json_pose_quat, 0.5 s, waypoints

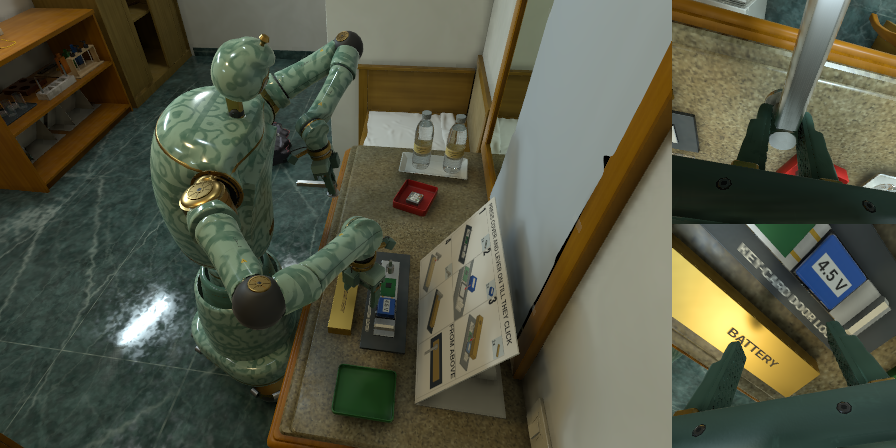R 453 -269 73, 0 -1 -100, 81 -59 1, 74. L 347 85 127, 23 -2 -97, 6 100 0, 22. Base. Camera 484 -907 930, -10 72 -69, 99 10 -3
{"right": {"position": [0.453, -0.269, 0.073], "rotation": [0.005, 0.891, 0.455, -0.003], "gripper": 0.074}, "left": {"position": [0.347, 0.085, 0.127], "rotation": [0.117, 0.030, 0.993, -0.004], "gripper": 0.022}, "base": [0.000, 0.000, 0.000]}

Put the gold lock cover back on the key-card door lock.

{"right": {"position": [0.410, -0.269, 0.080], "rotation": [0.005, 0.730, 0.684, -0.004]}, "left": {"gripper": 0.000}, "base": [0.000, 0.000, 0.001]}
